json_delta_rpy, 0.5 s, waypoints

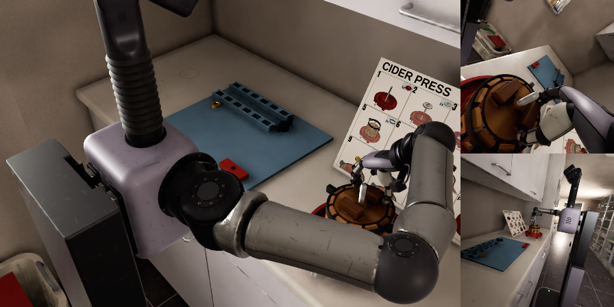R 425 -198 150, 0 1 -100, 0 100 1, 58, tips 12 4 104, 20 74 105, 5 75 105, -9 35 48. Base. Camera -233 -623 868, 46 63 -63, 77 -63 -7

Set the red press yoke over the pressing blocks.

{"arm": {"position": {"x": 0.8, "y": 2.6, "z": 12.5}, "rotation": {"roll": 0.1, "pitch": 0.0, "yaw": -0.5}, "grip": 0.74, "thumb": {"thumb_x": 0.0, "thumb_y": -0.7, "thumb_z": 0.0}, "index": {"index_x": 0.0, "index_y": 1.1, "index_z": -0.1}, "middle": {"middle_x": 0.0, "middle_y": 1.2, "middle_z": 0.0}, "ring": {"ring_x": 0.0, "ring_y": -1.5, "ring_z": 7.0}}, "base": {"forward": 0.0, "left": 0.2, "turn_left": 0.0}}
